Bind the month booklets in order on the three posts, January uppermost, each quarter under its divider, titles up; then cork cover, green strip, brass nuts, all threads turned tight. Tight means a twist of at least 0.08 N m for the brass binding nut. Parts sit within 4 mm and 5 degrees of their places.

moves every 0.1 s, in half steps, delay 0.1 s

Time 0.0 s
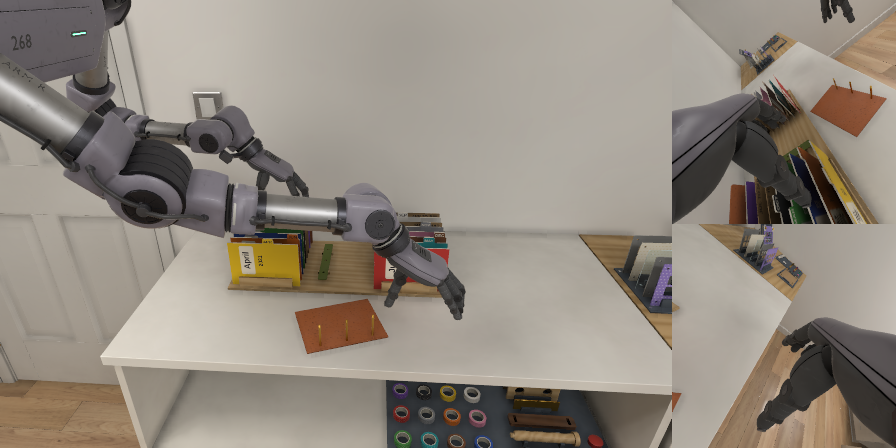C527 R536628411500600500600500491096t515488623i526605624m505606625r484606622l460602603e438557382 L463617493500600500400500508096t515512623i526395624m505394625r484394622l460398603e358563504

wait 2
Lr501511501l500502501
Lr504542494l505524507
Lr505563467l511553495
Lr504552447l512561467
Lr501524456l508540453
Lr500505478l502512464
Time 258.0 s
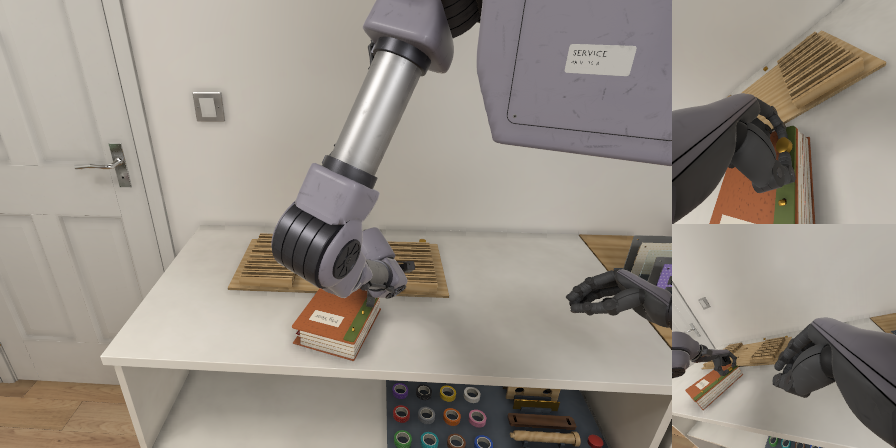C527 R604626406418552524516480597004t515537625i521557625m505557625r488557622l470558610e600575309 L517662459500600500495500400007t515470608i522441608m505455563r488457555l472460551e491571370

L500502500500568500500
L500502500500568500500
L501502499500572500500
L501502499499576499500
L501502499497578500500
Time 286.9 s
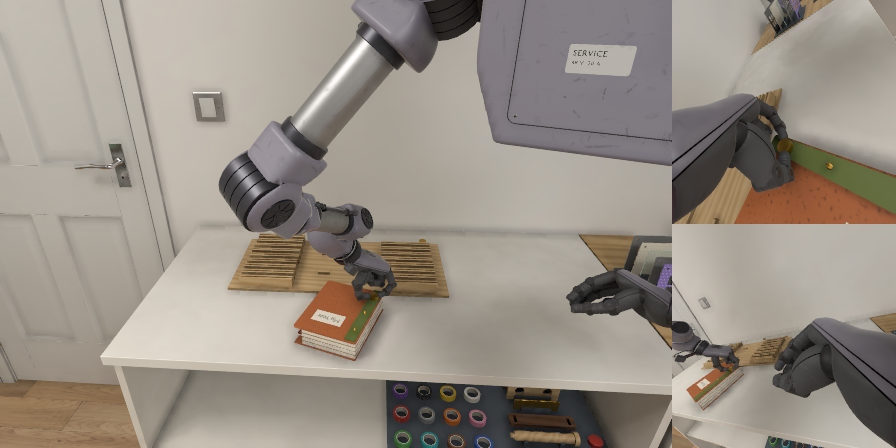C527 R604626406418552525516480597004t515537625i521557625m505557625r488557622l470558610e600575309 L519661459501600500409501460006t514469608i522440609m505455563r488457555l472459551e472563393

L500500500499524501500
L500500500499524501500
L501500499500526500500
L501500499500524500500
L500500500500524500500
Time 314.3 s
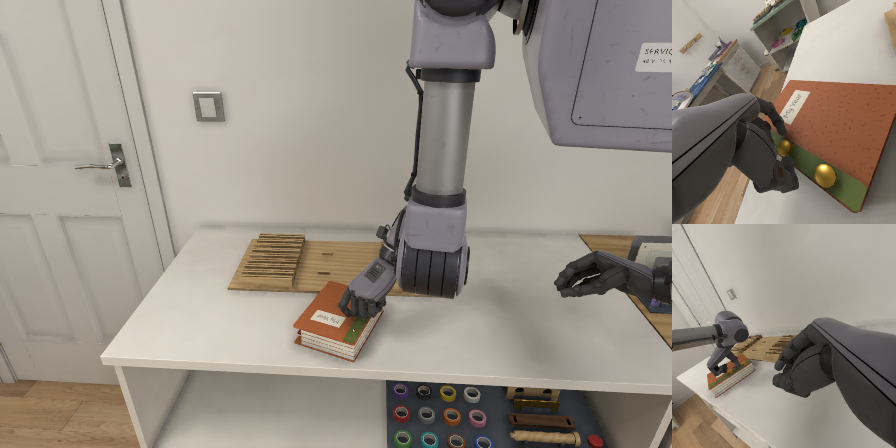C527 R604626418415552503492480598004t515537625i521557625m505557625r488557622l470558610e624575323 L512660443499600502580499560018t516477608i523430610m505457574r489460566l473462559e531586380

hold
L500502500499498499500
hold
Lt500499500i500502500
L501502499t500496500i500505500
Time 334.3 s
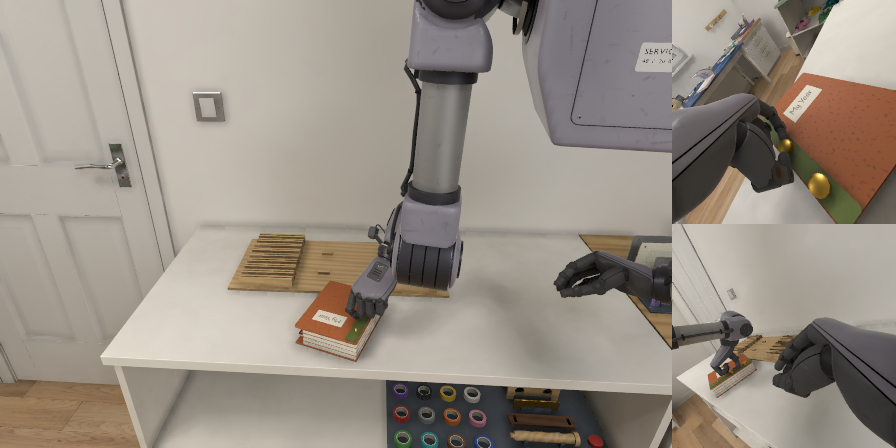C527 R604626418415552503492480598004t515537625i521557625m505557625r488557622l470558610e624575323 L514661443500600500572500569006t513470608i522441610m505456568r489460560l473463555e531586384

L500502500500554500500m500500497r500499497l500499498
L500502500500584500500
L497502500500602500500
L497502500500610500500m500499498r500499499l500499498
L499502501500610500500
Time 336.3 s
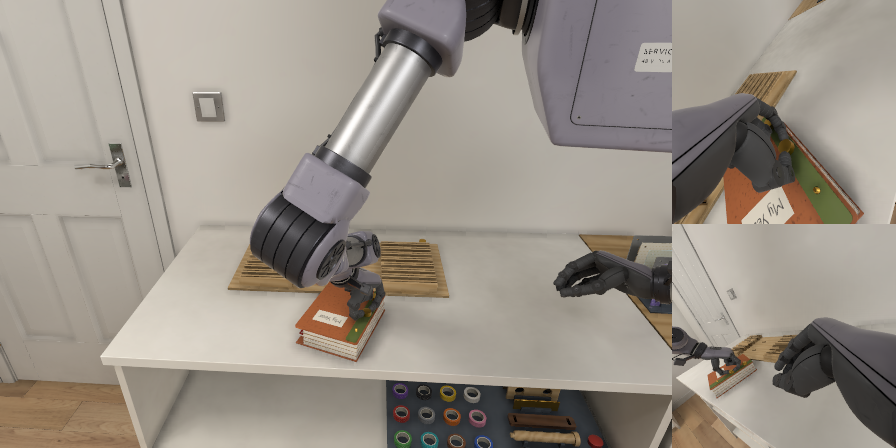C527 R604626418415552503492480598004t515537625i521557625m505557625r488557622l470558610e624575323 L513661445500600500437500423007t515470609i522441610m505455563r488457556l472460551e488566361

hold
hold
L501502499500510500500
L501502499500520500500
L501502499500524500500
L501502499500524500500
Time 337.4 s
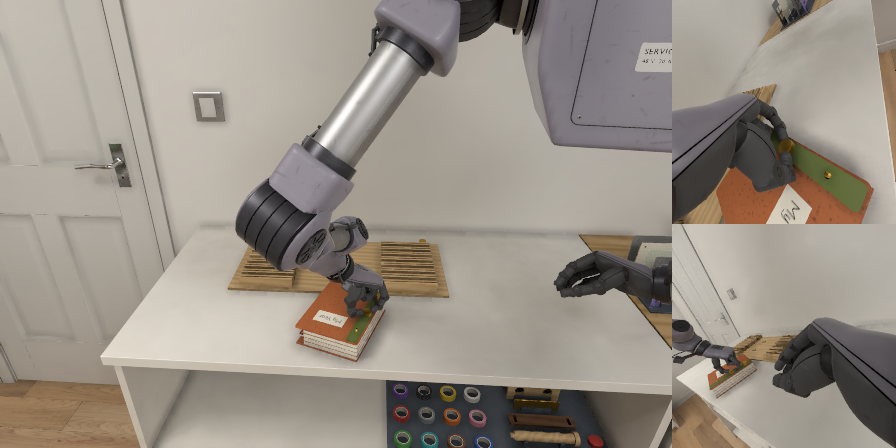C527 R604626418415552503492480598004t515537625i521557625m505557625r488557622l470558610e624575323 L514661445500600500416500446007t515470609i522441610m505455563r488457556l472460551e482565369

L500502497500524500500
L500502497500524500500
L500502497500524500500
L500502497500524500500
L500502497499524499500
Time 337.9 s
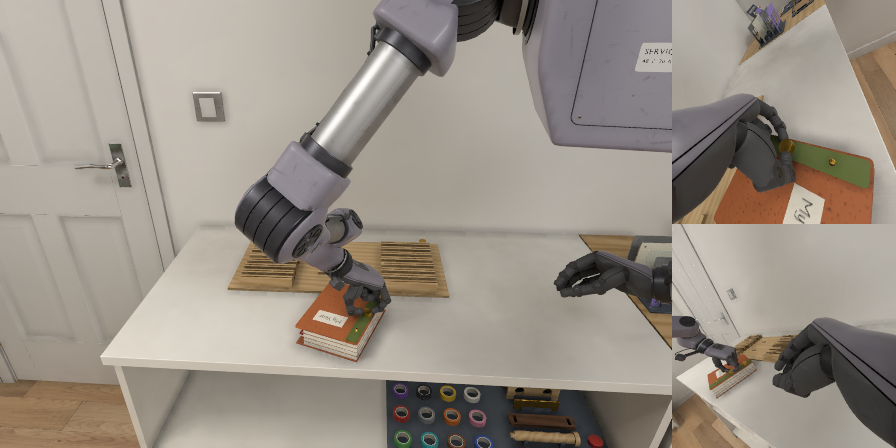C527 R604626418415552503492480598004t515537625i521557625m505557625r488557622l470558610e624575323 L514661445500600501405500469007t516470609i522441610m505455563r488457556l472460551e481566375

L500502497499524501500
L500502497499524501500
L500502497500524500500
L500502497500524500500
L500502497500524500500
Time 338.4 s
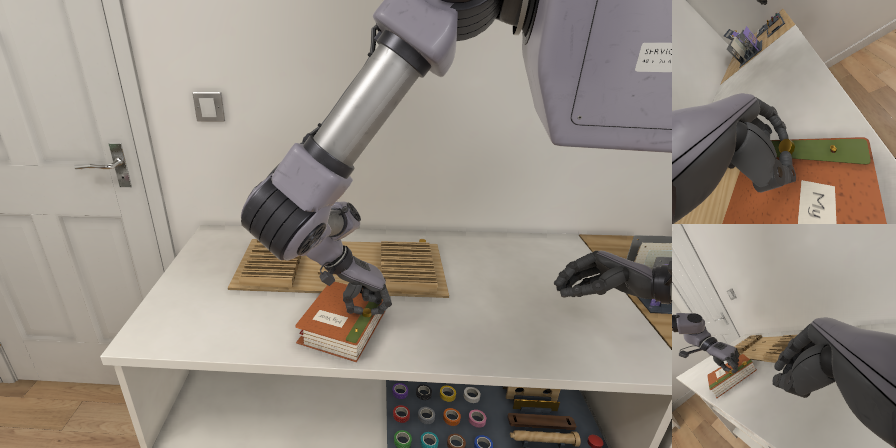C527 R604626418415552503492480598004t515537625i521557625m505557625r488557622l470558610e624575323 L514661445500600500401500489007t516470609i522441610m505455563r488457556l472460551e482567379

L500502497500526500500
L500502497500524500500
L500502497500524500500
L500502497500524500500
L500502497499524501500
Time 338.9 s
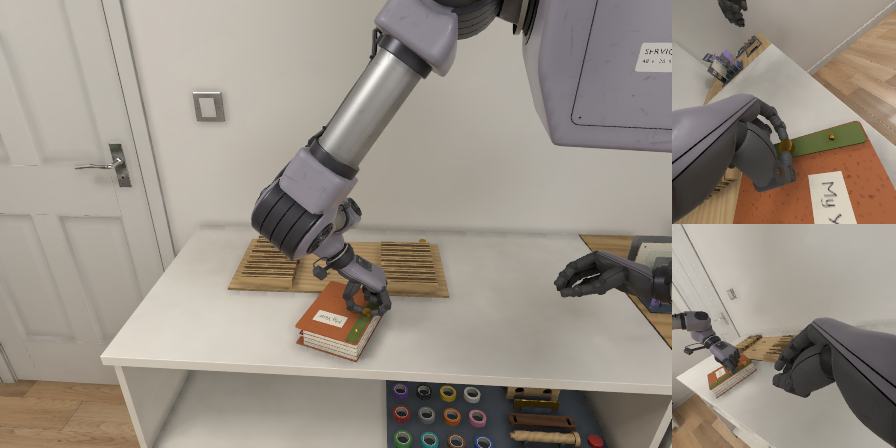C527 R604626418415552503492480598004t515537625i521557625m505557625r488557622l470558610e624575323 L515661445501600500401501512007t516470609i522441610m505455563r488457556l472460551e484570383

L498502496499524501500
L500502497500524500500
L499502499500524500500
L499502499501526501500
L497502497501524501500
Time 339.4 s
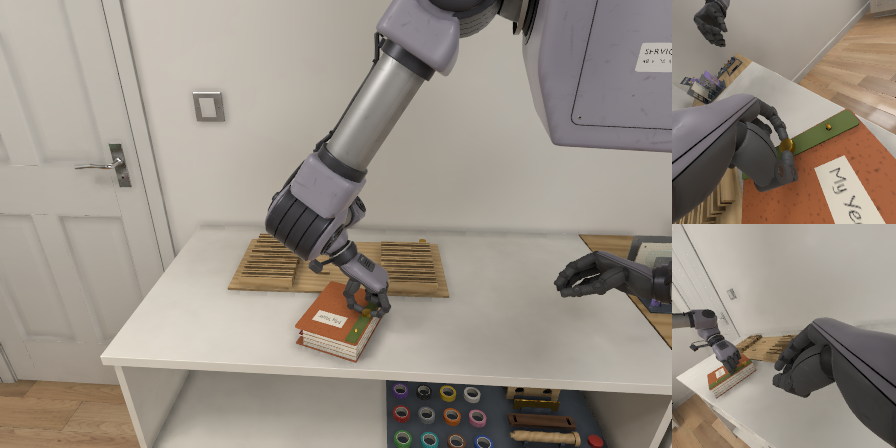C527 R604626418415552503492480598004t515537625i521557625m505557625r488557622l470558610e624575323 L515661445501600500406501534007t518470609i522441610m505455563r488457555l472460551e488573387

L497502497500522500500
L497502497499514501500
Lt501479489i498522484
hold
hold
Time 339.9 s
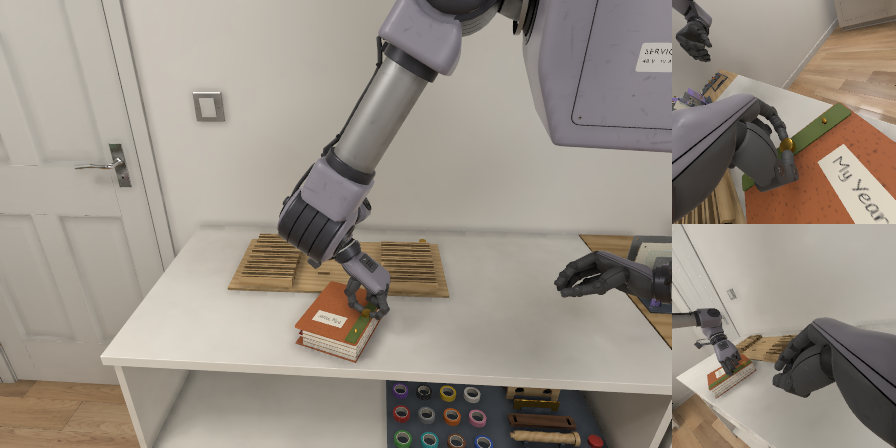C527 R604626418415552503492480598004t515537625i521557625m505557625r488557622l470558610e624575323 L515661444500600499413501549007t518470608i522441610m505455563r488457556l472460551e491575389

L499500499501508501500
L499500499501514501500
L497500500500510500500
L497500500
hold
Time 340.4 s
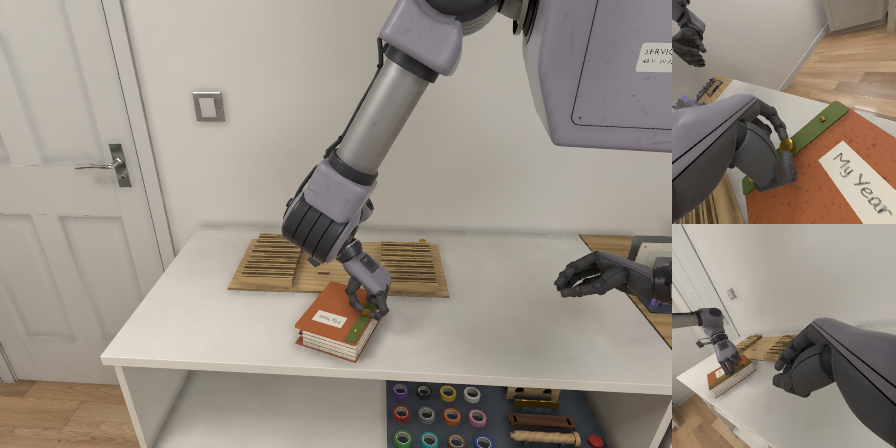C527 R604626418415552503492480598004t515537625i521557625m505557625r488557622l470558610e624575323 L515661444501600500416501554007t517470608i522441610m505455563r488457556l472460551e493576390

hold
L497500500501512501500
L497500500501522501500
L500500500500524500500t505482491i499520486m500499499
L500500500500522500500t504484493i499518488
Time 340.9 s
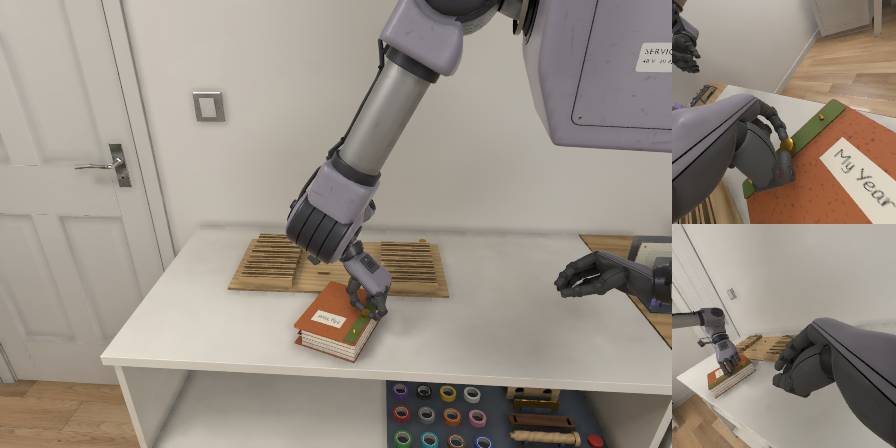C527 R604626417415552503492480598004t515537625i521557625m505557625r488557622l470558610e624575323 L515661444500600500422500563006t516470608i522441610m505455563r488457556l472460551e496577391

L500500500500516500500t503487494i499515490r500499500l500499500
Lt502485493i499517488
L497500500t502482492i499519487
Lt502480490i498521485
Lt503479490
L497500500500506500500
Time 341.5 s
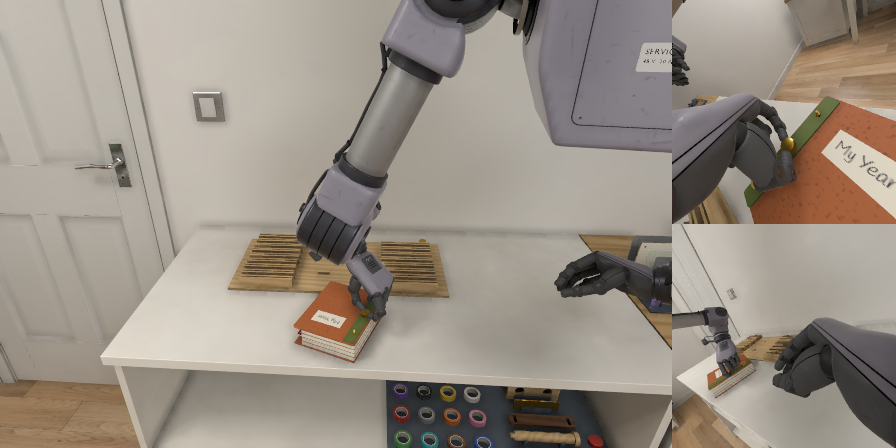C527 R604626417415552503492480598004t515537625i521557625m505557625r488557622l470558610e624575323 L515661444500600500428501570007t516470608i522441610m505454562r488456555l472459551e497578392

L497500500500514500500
L500500500500518500500
L499500501500516500500
hold
L497500500500504500500
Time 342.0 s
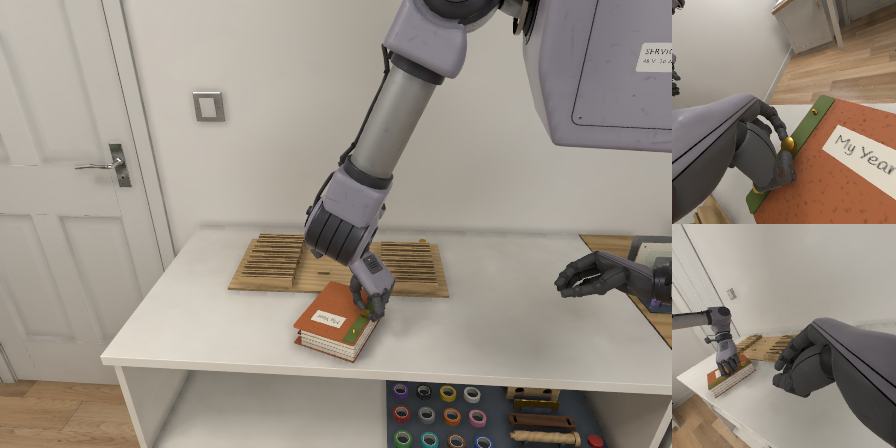C527 R604626417415552503492480598004t515537625i521557625m505557625r488557622l470558610e624575323 L515661444500600499436501577007t516470608i522441610m505454562r488456555l472459551e500579393

hold
L499500501
Lt502484493i499517489
Lt501494498i500506497
L499500501501498499500t500501500i500500501
Li500499500
L497498500500498500500t500502500i500499500
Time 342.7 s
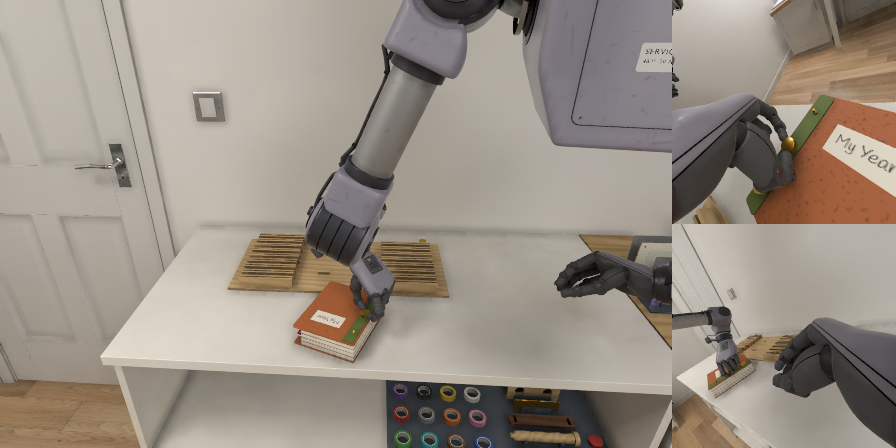C527 R604626418415552503492480598004t515537625i521557625m505557625r488557622l470558610e624575323 L515661444500600500437501577007t516470608i522441610m505454562r488456555l472459551e500579393

L499492501i500499499
L500484500t500503500i500498499
L500470500t500506500i501492499m500501503r500501503l500501502
L500458500i501491499m500501506r500501505l500501504
L499454499t500503500i501494500r500501505l500501504
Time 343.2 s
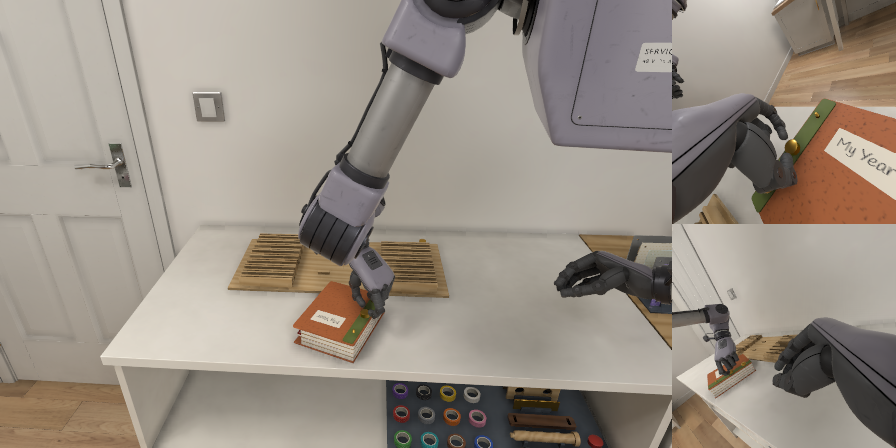C527 R604626418415552503492480598004t515537625i521557625m505557625r488557622l470558610e624575323 L515657444500600500436500577013t516474608i522437610m505455563r488457556l472459551e497578392

L500456500m500500506r500501505l500501505
L500474500t500499500m500500505r500501505l500501504
L500490500m500501505r500502504l500501503
Lr500502503l500501502
Lm500501502r500501502l500501502
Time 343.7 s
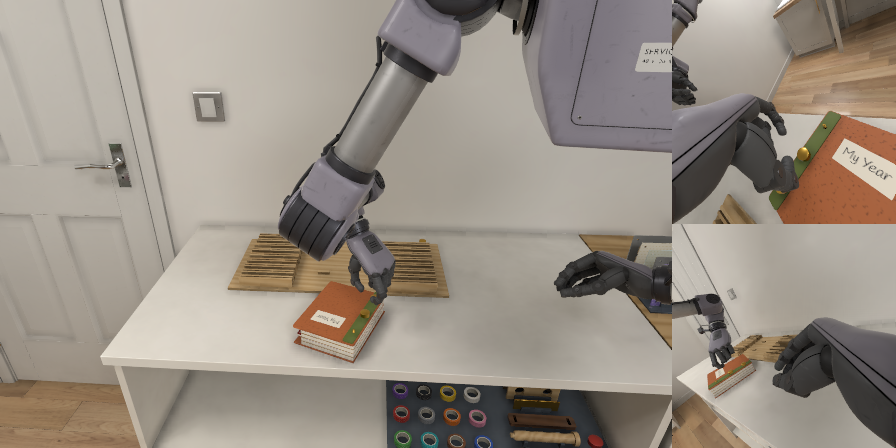C527 R604626418415552503492480598004t515537625i521557625m505557625r488557622l470558610e624575323 L515649444500600500436500577018t516476608i523431610m505456573r489459565l473461558e491575390

Lm500500501 B501501500
B507502500
B519505500
B532508500
B543512500
B552514500
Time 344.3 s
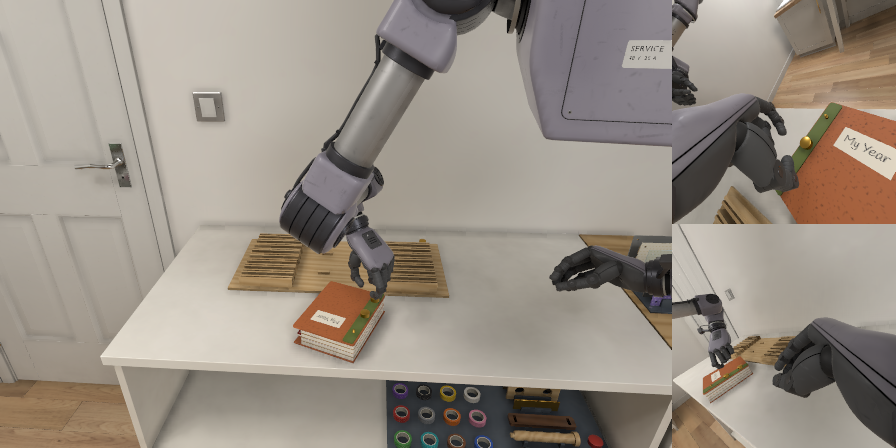C527 R604626425415552503492480598004t515537625i521557625m505557625r488557622l470558610e624575330 L515649451500600500436500577017t516476608i523431610m505456574r489460566l473462560e491575398

B558515500
B559516500
B558516500
B553514500
B546512500
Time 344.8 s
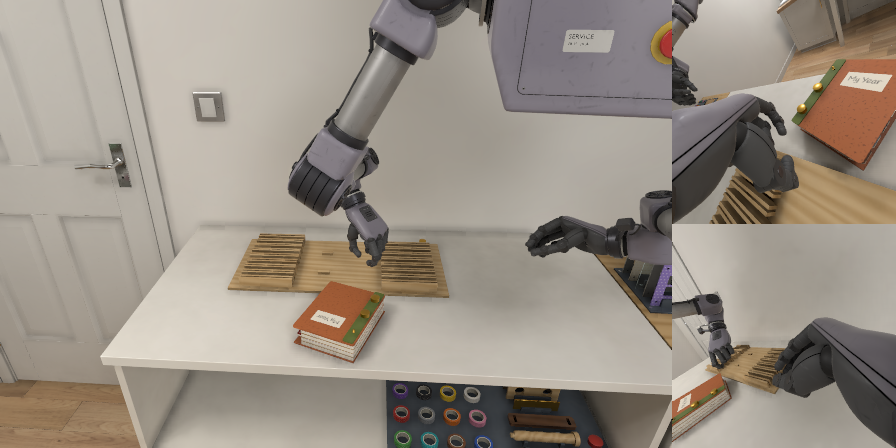C527 R604626460415552503492480598004t515537625i521557625m505557625r488557622l470558610e624575368 L514649486500600500436500577017t516476608i523431610m505456574r489460566l473462560e492575436

B535509500
B523506500
B509502500
hold
hold
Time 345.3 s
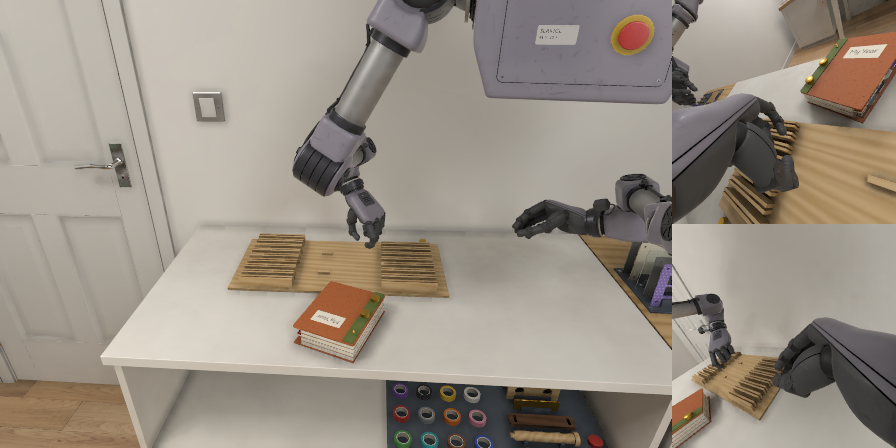C527 R604626475415552503492480598004t515537625i521557625m505557625r488557622l470558610e624575379 L515649501500600500436501577017t516476608i523431610m505456574r489460566l473462560e492575447

hold
hold
hold
L504486504500498500500
L512476514500494500500
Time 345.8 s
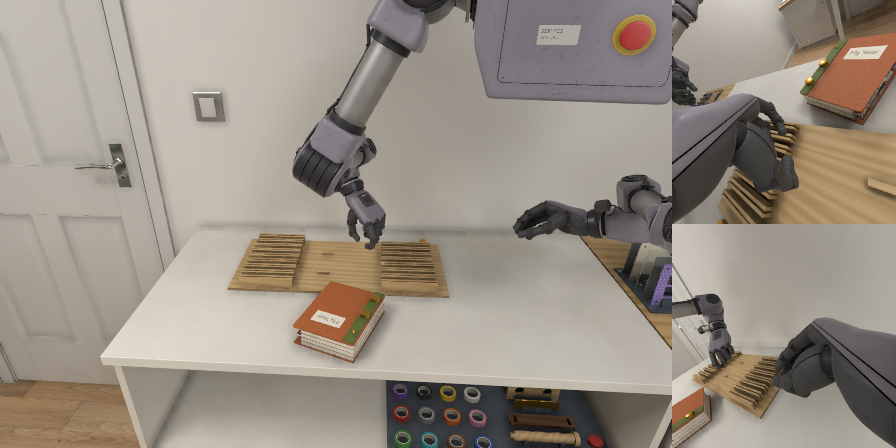C527 R604626474415552503492480598004t515537625i521557625m505557625r488557622l470558610e624575379 L515649500500600500436501577017t516476608i523431610m505456574r489460566l473462560e492575447

L530482533500484500500
L552494553500472500500
L565504568500466500500
L570510575500462500500
L574514576500460500500
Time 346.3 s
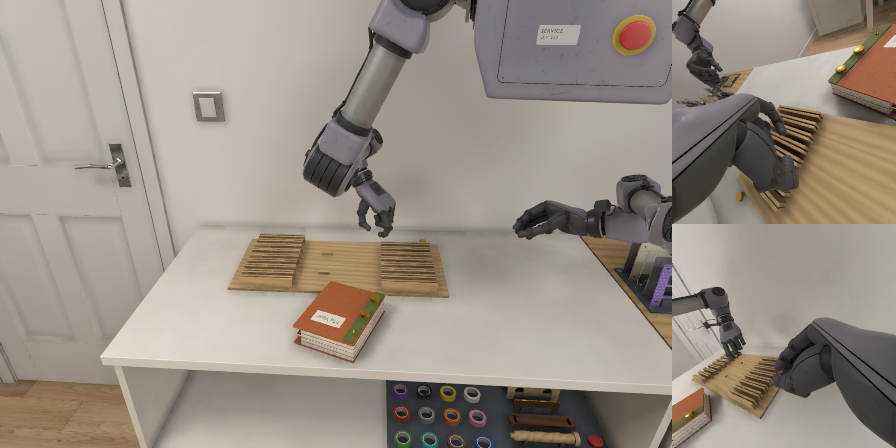C527 R604626474415552503492480598004t515537625i521557625m505557625r488557622l470558610e624575379 L525646511500600499423501563017t516476608i523431610m505456574r489460566l473462560e498578453

L573518575500462500500
L573520575503460500500
L573522578503460500500
L573524575501460501500
L570524572501462501500
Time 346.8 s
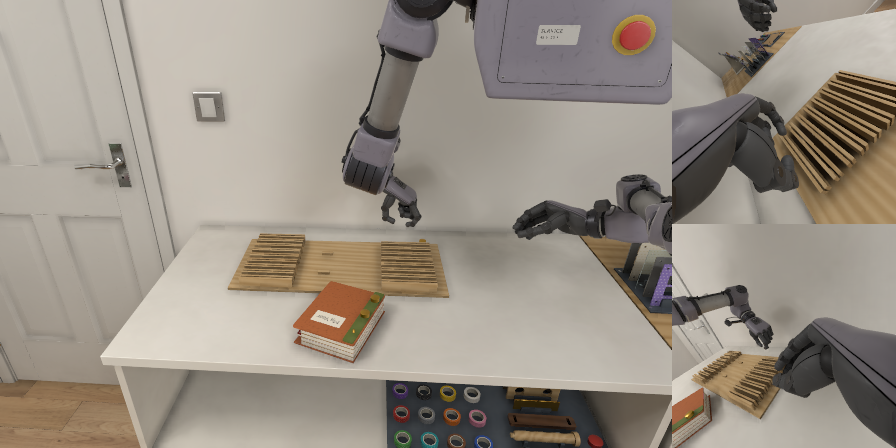C527 R604626474415552503492480598004t515537625i521557625m505557625r488557622l470558610e624575379 L545651532501600499405501530017t516476608i523431610m505456574r489460566l473462560e517583466

L562526565503466500500
L553526557503470500500
L536522538503478500500
L521520522501486501500
L507512510
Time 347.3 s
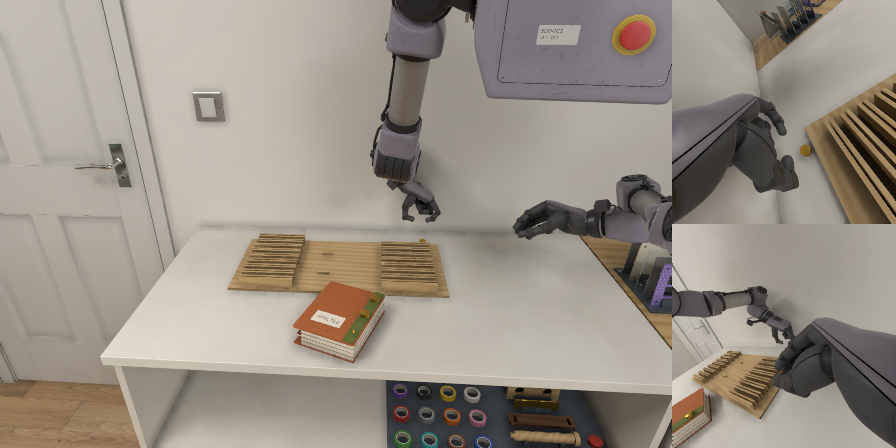C527 R604626474415553503492480598004t515537625i521557625m505557625r488557622l470558610e624575379 L560658548500600500400500501017t516476608i523431610m505456574r489460566l473462560e531582477

L503504503501498499500
hold
hold
hold
hold
hold
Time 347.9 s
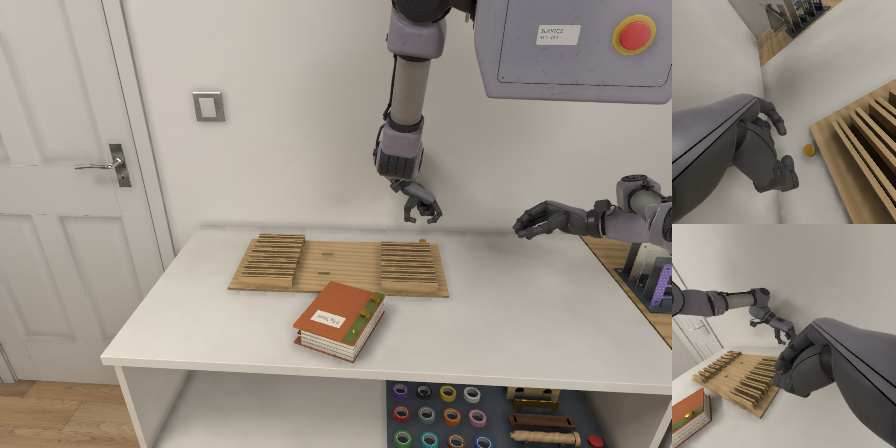C527 R604626474415552503492480598004t515537625i521557625m505557625r488557622l470558610e624575379 L562659549501600500400501498017t516476608i523431610m505456574r489460566l473462560e532581478

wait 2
L503518494
L507536487
L509546484500500503500
L507548487
L504544490
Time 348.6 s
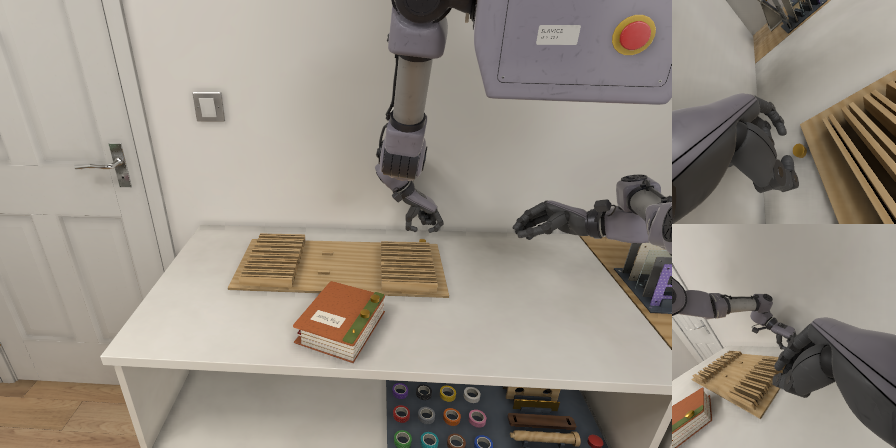C527 R604626474415552503492480598004t515537625i521557625m505557625r488557622l470558610e624575379 L563669546500600500400500498017t516476608i523431610m505456574r489460566l473462560e535581480

L501536496
L500524500
L500514500
L500508500
L500504500
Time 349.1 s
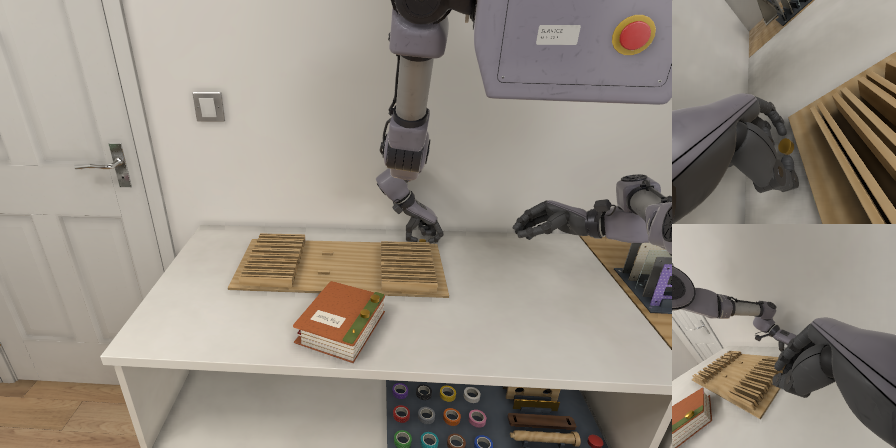C527 R604626474415552503492480598004t515537625i521557625m505557625r488557622l470558610e624575379 L563675546500600500400500498017t516476608i523431610m505456574r489460566l473462560e537579484

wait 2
Lt500497500i500503500
Lt500496500i500505500
hold
Li500505500
Lt500498500i500505500
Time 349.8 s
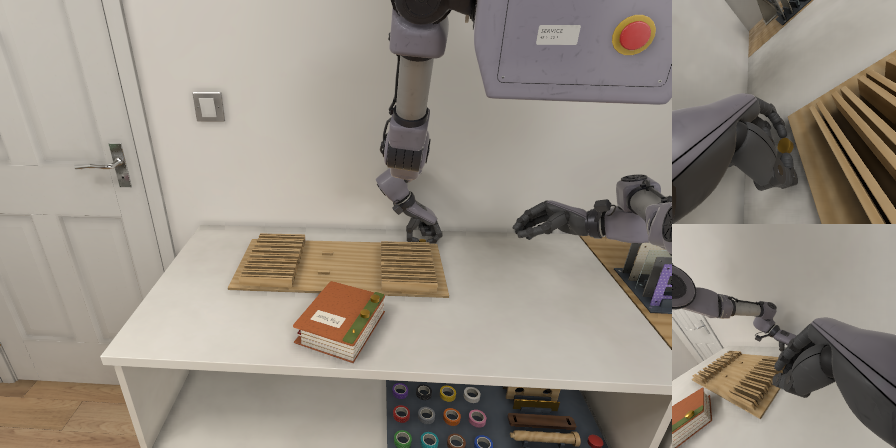C527 R604626474415552503492480598004t515537625i521557625m505557625r488557622l470558610e624575379 L563675546499600500400499498012t516473609i522435609m505456574r489460566l473462560e537579484

Li500505500
Lt500497500i500502500
Lt500499499i500502499
Lt500497498i500504498m500500497r500500497l500500498
Lt500494497i499507496
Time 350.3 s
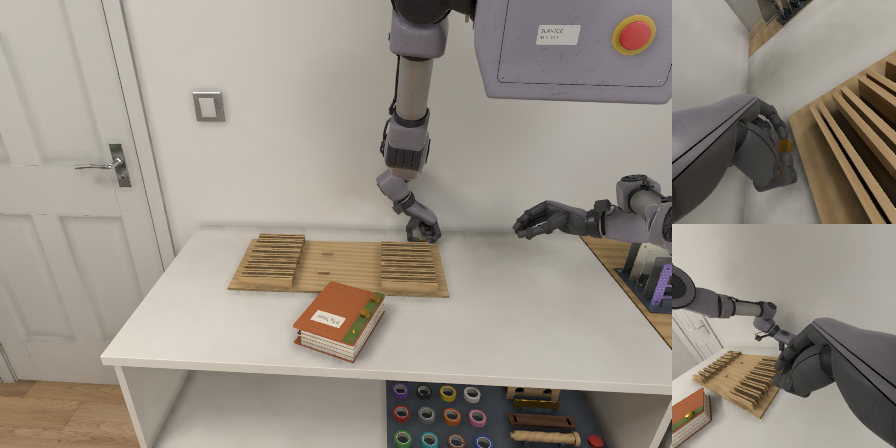C527 R604626474415552503492480598004t515537625i521557625m505557625r488557622l470558610e624575379 L563675546499600500400499498009t516471608i522439610m505456574r489460566l473462560e537579484

Li500506497m500500497r500500497l500500497
Lt501492498i499507497m500500497r500500497
L500492500500498500500m500500497r500500497l500500498
L497478500500494500500m500500497l500500498
L488468495500480500500m500500497r500500497l500500498
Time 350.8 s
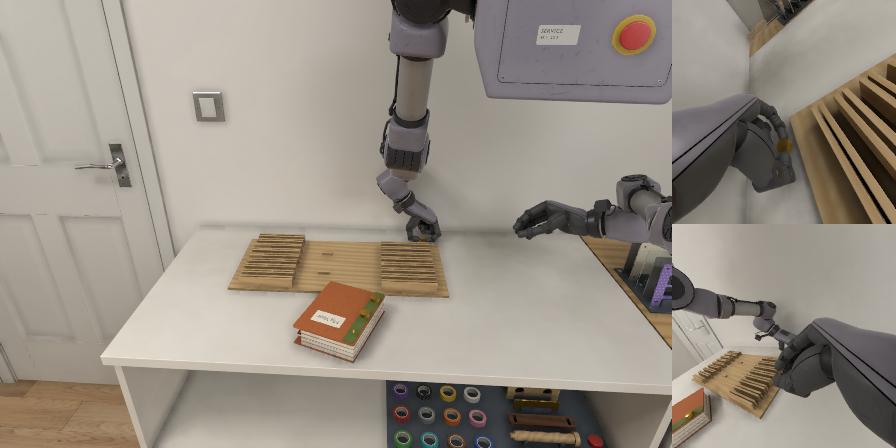C527 R604626474415552503492480598004t515537625i521557625m505557625r488557622l470558610e624575379 L563673546499600500400499497007t515470608i522440609m505456569r489460561l473462556e537579483

L480464490500460500500
L472462483500446500500m500500497r500499497l500499498
L468454482501436499500
L465452482501432499500t502493497m500500497r500499498l500499498
L462454482501428499500
